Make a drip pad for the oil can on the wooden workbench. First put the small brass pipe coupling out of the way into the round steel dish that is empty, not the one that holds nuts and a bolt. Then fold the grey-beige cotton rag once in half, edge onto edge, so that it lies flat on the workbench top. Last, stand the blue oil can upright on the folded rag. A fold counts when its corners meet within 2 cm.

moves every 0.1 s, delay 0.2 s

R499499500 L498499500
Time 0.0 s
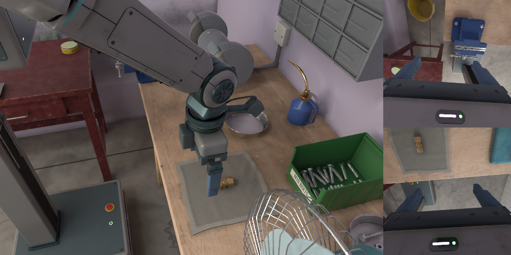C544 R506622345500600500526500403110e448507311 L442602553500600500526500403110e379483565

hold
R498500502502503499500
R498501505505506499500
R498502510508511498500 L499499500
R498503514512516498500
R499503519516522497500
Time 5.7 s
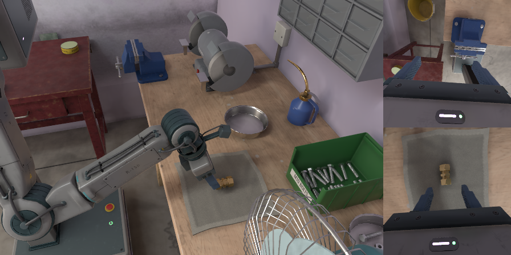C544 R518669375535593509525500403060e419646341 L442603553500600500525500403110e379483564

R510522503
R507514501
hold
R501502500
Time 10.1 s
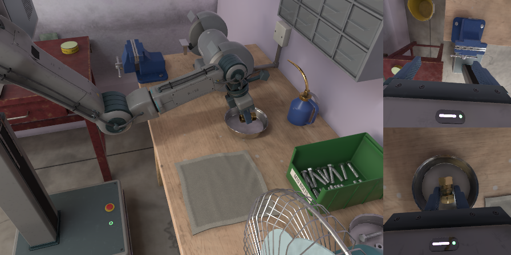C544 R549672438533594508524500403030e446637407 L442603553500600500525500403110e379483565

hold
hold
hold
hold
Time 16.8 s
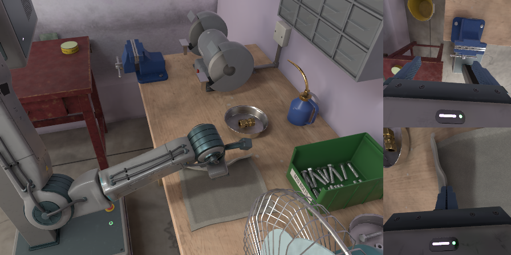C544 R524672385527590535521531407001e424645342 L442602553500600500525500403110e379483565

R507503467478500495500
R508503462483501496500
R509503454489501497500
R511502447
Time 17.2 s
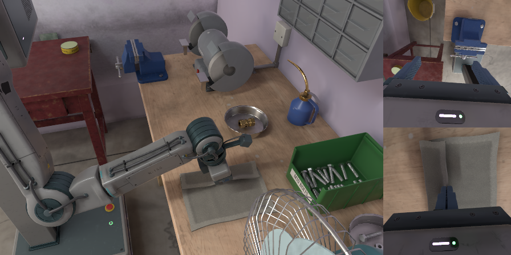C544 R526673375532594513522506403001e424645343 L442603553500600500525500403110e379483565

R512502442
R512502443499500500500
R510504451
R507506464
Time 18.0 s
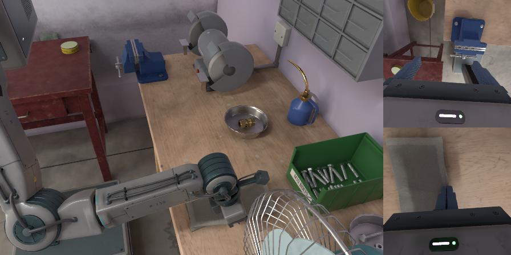C544 R532677348533594508522501402001e425635326 L442602553500600500525500403110e379483565

hold
hold
hold
R499499501
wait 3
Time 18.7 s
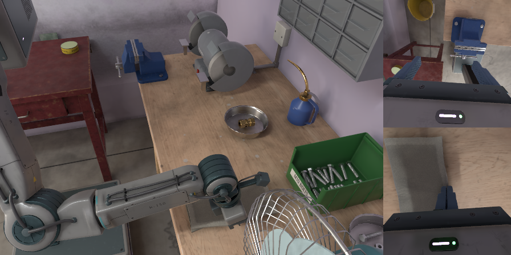C544 R532677348533594508522500402001e425636326 L442603553500600500525500403110e379483565

R499498500500500500529
hold
hold
R499499500
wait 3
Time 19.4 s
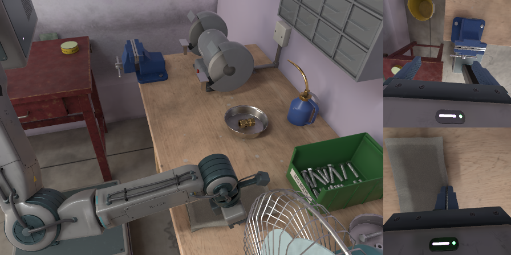C544 R532677348533594508522500402023e425636326 L442603553500600500525500403110e379483565

hold
R499497501
R501488507
R505478515500500499540
R511468528500500499540
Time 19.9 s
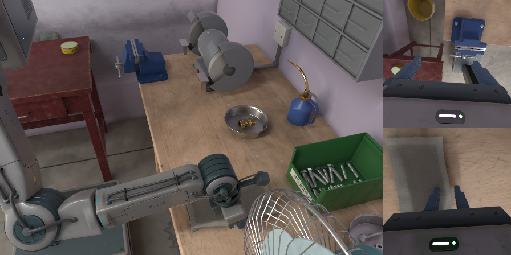C544 R532676348533594508522500402030e426636326 L442602553500600500525500403110e379483565

R516463541500501498540
R522467552500502495540
R526474560501504492540
R528482565501504490540
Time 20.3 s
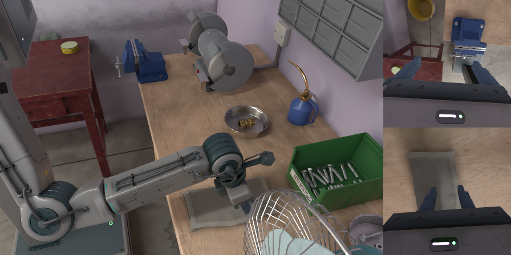C544 R537666360536593507521500402066e433638335 L442602553500600500525500403110e379483565

R529486567501505489525
R529488567501505489500
R529489567501505489500
R529489567501505489500
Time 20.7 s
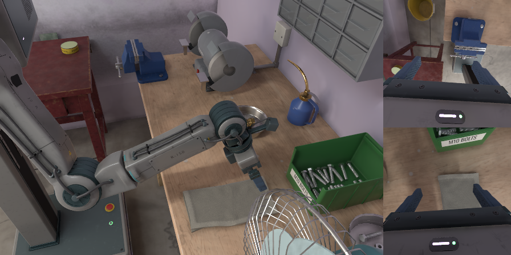C544 R547661381546588506515499401110e439643357 L442603553500600500525500403110e379483565

R529489567501504489500
R529489567501504489500
R529489567501505489500
R528489566501505489500
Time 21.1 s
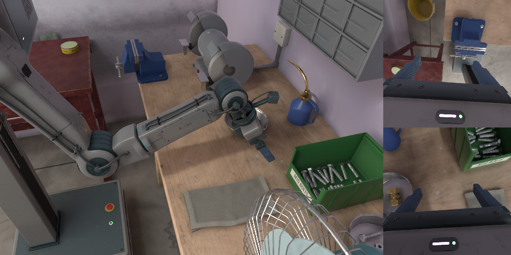C544 R557658403557582504510498401110e443643380 L442603553500600500525500403110e379483565

R528488566502505489500
R528488566502504489500
R528488566502504489500
R527489564501504489500
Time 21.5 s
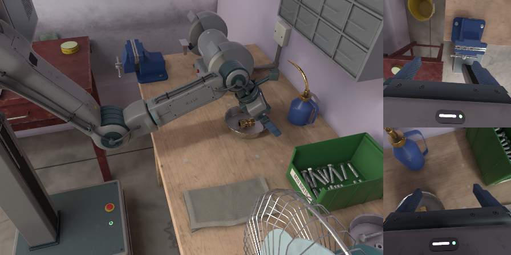C544 R567655425566575502504499400110e447639400 L442603553500600500525500403110e379483565

R526489561501504490500
R521491550501504492500
R516493537501503494500
R509495521501501496500
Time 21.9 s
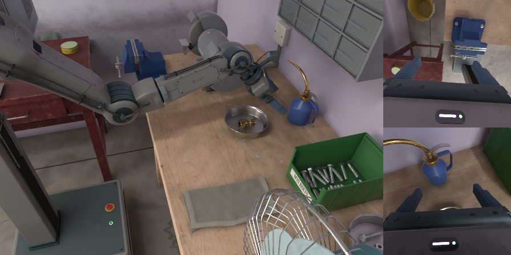C544 R576652446574567499499499400110e451630415 L442603554500600500525500403110e379483565

hold
hold
hold
hold
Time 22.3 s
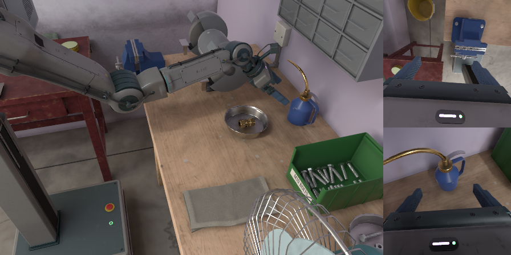C544 R579651451576564499498500400110e453627418 L442603553500600500525500403110e379483565

R499499499
hold
hold
R499499498
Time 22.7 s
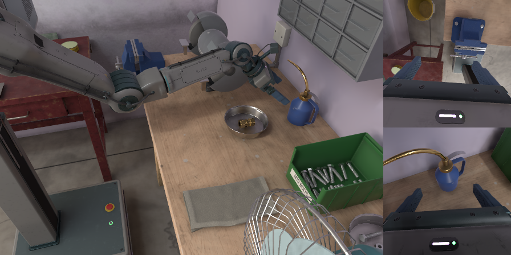C544 R579651451577564499498500400110e453627418 L442603554500600500525500403110e379483565

R499499497
hold
hold
hold
hold
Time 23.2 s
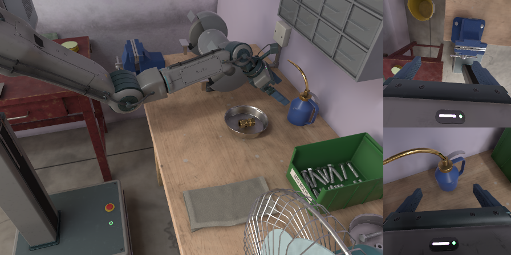C544 R579651451577564499498500400110e453627418 L442603553500600500525500403110e379483565

L499499499
R499498499e503501501 L499502499e502504500
Re503504502 L499505499e502507500
R499497499e503507502 L499509499e502512499
Re504510502 L499513499e502515499
Re504513503 L499517499e503518499
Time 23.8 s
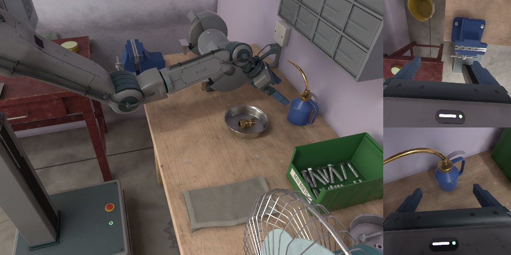C544 R579651451577564499498500400110e453628418 L442604554500600500525500403110e378485565

Re505516503 L499520498e503522499
Re505518503 L499522498e503524499
Re506519503 L498524498e503526499
Re506519504 L498525499e503527499
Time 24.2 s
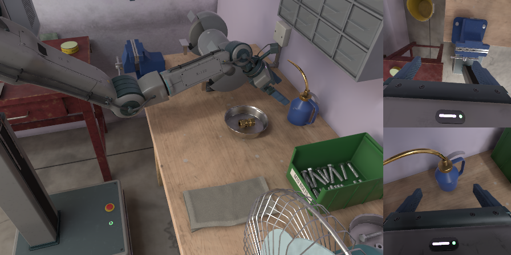C544 R579651451577564499498500400110e454634419 L442610554500600500525500403110e379491565

Re506519504 L499526499e503527499
Re507519504 L499526499e503527499
Re507518504 L499524499e503526499
Re507516503 L499522499e502524499
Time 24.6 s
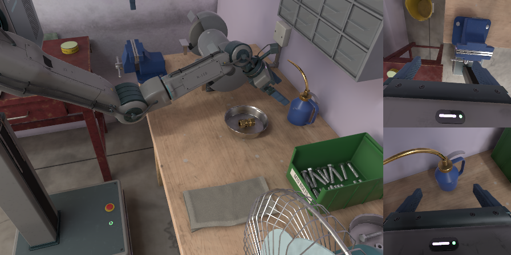C544 R579651451577564499498500400110e455641420 L442619554500600500525500403110e379500565

R499499498e506514503 L499519498e503521499
Re505511502 L499517498e503518499
Re505509502 L499513498e503515499
R500499499 L499509499e503511499
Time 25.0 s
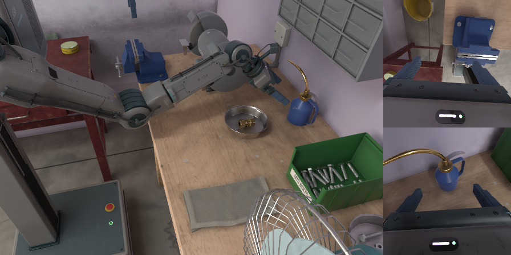C544 R579651451577564499498500400110e457646421 L442627554500600500525500403110e378508565

L499505499
hold
hold
hold
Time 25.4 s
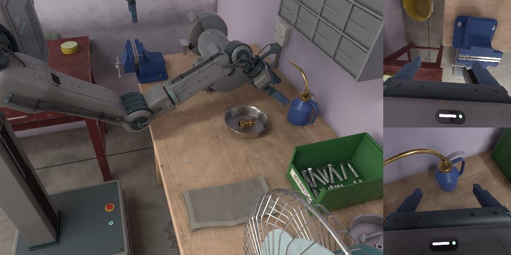C544 R579651451577564499498500400110e458648421 L442630554500600500525500403110e378510565

R506506498500501500500
R514513498
R524520498
R529523498
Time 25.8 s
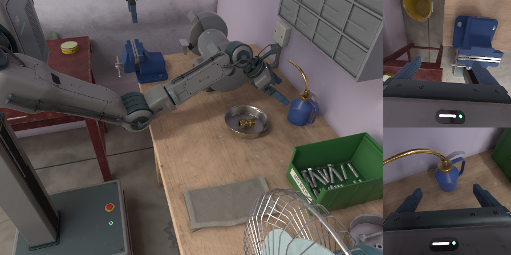C544 R581653451576564498498500400110e459647421 L442630554500600500525500403110e378510565

R529524498
R528523498
R526521499
R524520498
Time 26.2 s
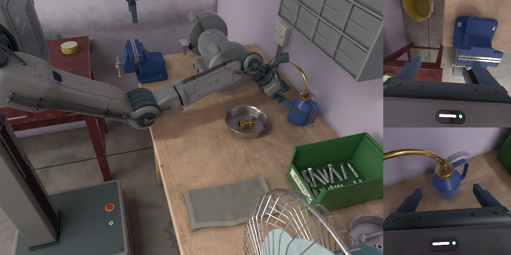C544 R590661451576564498497500400110e465641418 L442630553500600500525500403110e378510565

R521517498
R518515498
R512509498
hold
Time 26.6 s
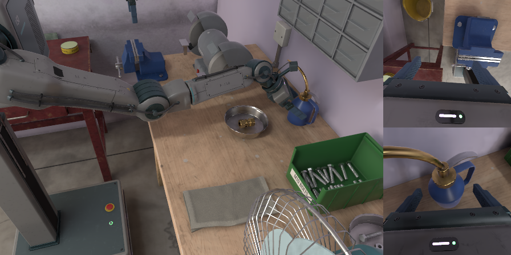C544 R598667451576564498497500400110e472631417 L442630554500600500525500403110e378511565

hold
hold
hold
hold
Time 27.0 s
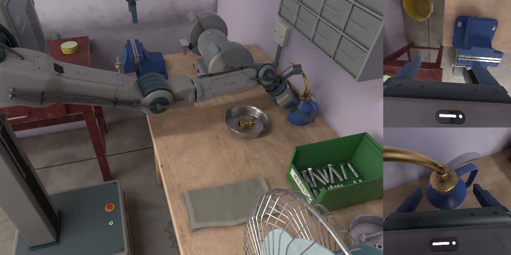C544 R600669451576564498497500400110e474628417 L442630553500600500525500403110e378511565

hold
hold
R498498498
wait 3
R498498499500500499460
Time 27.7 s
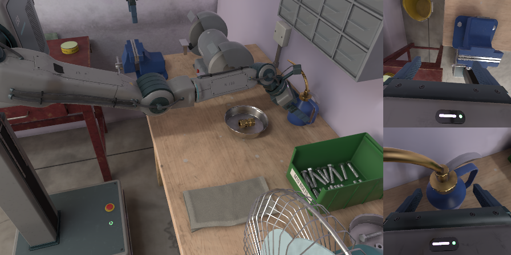C544 R600669450576564498497500400110e474628417 L442630554500600500525500403110e378511565

R498498499500500499460
R498498499500500500460
R498498498500500500460
R498498498500500500460
R499498498500500500490
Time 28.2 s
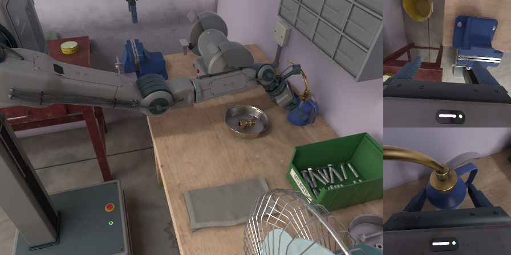C544 R600669451577564498498500400075e473629417 L442630554500600500525500403110e378511565

R498496497500500500490
R497487495500500500490
R494475492
R487459485
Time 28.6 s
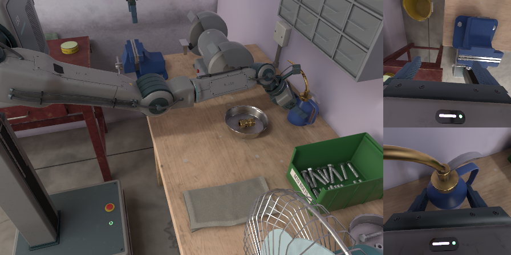C544 R600669450577564498498500400075e473629417 L442630554500600500525500403110e378511565

R479451476
R470453464
R463462455
R459476448
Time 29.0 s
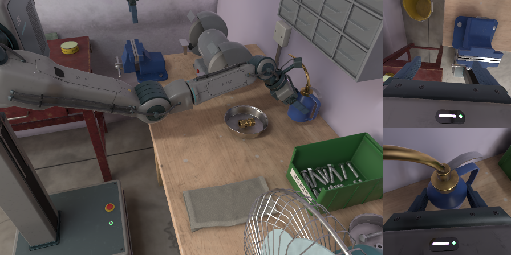C544 R596657445576564498498500400075e469638414 L442630554500600500525500403110e378511565

R457487445
R456494443
R455497443
R454498443
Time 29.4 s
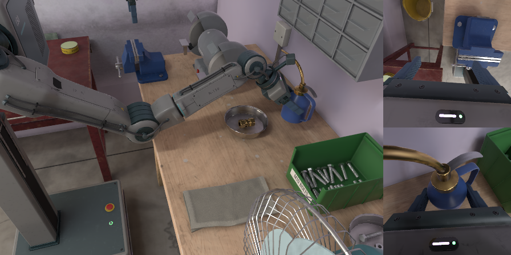C544 R583650429577564498498500400075e460653405 L442630553500600500525500403110e378511565

R454499443
R454499443
R455500443
R455500442
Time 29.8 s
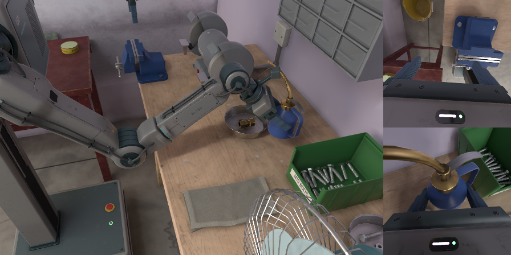C544 R568650411577564498498500400075e451665391 L442630553500600500525500403110e378511565

R455500442
R455500443
R455502443
R455506444
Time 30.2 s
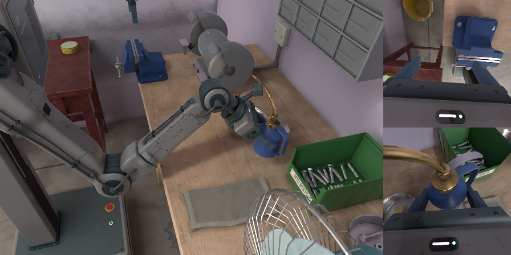C544 R554650393577564498498500400075e442671369 L442630553500600500525500403110e378511565

R456511444
R458515447
R461518451
R467517461
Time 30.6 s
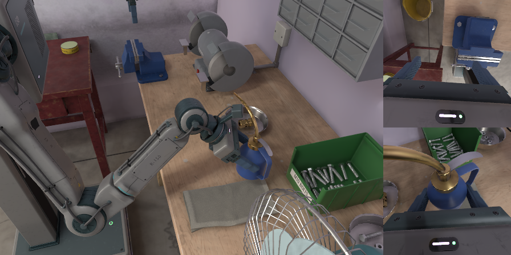C544 R539653375577564498497500400075e429669339 L442630553500600500525500403110e379511565

R475514472
R485508484
hold
hold
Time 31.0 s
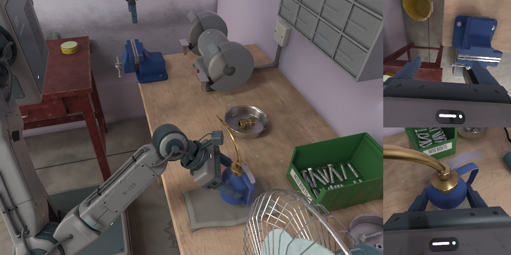C544 R529659362577564498497500400075e418661318 L442630553500600500525500403110e379511565

hold
hold
hold
hold
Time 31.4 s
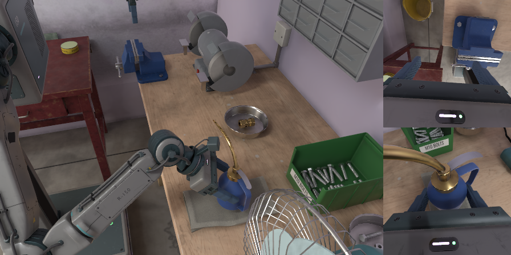C544 R529660361577564498497500400075e417660317 L442630553500600500525500403110e379511565

hold
hold
hold
R499502501
R499507501
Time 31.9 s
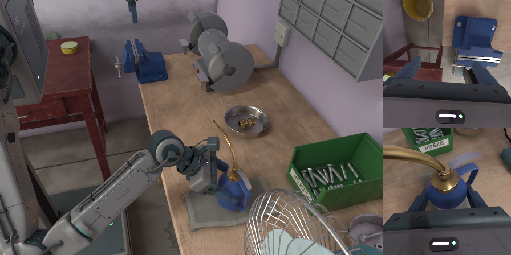C544 R529660361577564498497500400075e417660317 L442630553500600500525500403110e379511565

R499511501
R500512500
R500512500
R500511500
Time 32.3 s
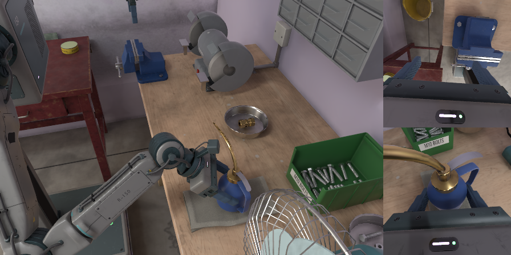C544 R529663361577564498498500400075e415662318 L442630553500600500525500403110e379511565

R499507500
hold
hold
R499499500501500500500
